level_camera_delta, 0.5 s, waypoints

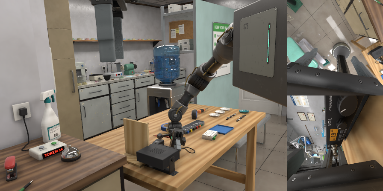R 137 471 1031, -6 19 -98, -23 95 20, 18. L -49 0 382, 0 100 0, 1 0 100, 110. Base. Camera 535, -1 19 98, 100 5 0

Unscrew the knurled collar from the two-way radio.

R500499499560500572482 L500500499 B500500500
